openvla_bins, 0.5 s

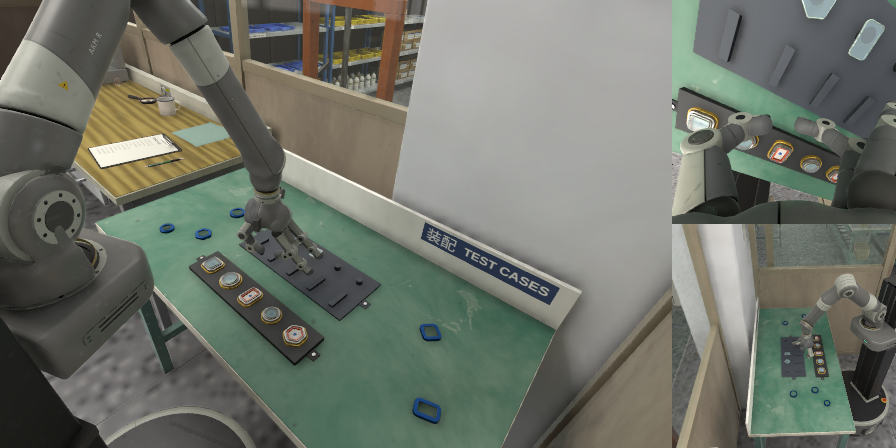R -175 80 943, -7 81 58, 96 22 -19, 27, tips 0 -27 158, 30 125 157, 0 23 160, -30 119 162. Base. Camera 685, 6 -81 -58

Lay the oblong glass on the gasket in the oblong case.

204 113 169 125 172 158 41 128 129 129 128 128 128 128 130 130 128 129 127 128 128 128
